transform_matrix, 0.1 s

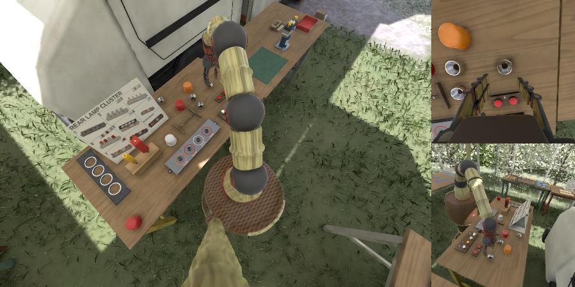R 696 -319 92, -1 0 -100, 11 -99 0, 68. Base. Camera 27 152 895, 31 -24 -92, -60 -80 0
matrix: 0.994 0.106 -0.007 0.696 0.106 -0.994 0.001 -0.319 -0.007 -0.002 -1.000 0.092; gripper: 0.068
base: 0.000 0.000 0.000

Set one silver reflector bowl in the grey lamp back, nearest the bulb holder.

matrix: 0.976 0.218 -0.008 0.710 0.218 -0.976 0.001 -0.322 -0.008 -0.003 -1.000 0.089
